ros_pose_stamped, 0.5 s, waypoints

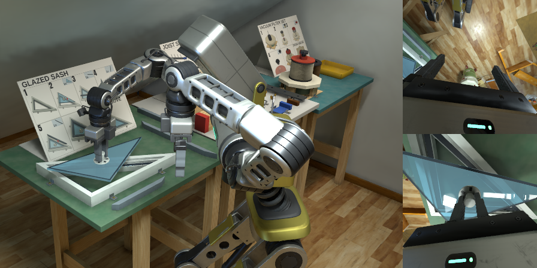R 459 -160 93, 0 -3 -100, -46 -89 3, 23. L 229 253 319, 0 0 -100, 0 100 0, 110. Base. Camera 290 1282 906, -10 -89 -45, -100 8 6
right_pose: {position: {x: 0.4588, y: -0.1599, z: 0.0933}, orientation: {x: 0.971, y: -0.239, z: 0.006, w: 0.016}}
right_gripper: {position: 0.0230}
left_pose: {position: {x: 0.2294, y: 0.2529, z: 0.3193}, orientation: {x: 0.000, y: 1.000, z: 0.001, w: 0.000}}
left_gripper: {position: 0.1100}
base: {forward: 0.0000, left: 0.0000, turn_left: 0.000}

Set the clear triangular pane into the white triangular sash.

right_pose: {position: {x: 0.4591, y: -0.1594, z: 0.0820}, orientation: {x: 0.892, y: -0.451, z: 0.013, w: 0.018}}
right_gripper: {position: 0.0000}
left_pose: {position: {x: 0.2294, y: 0.2530, z: 0.3192}, orientation: {x: 0.000, y: 1.000, z: 0.000, w: 0.000}}
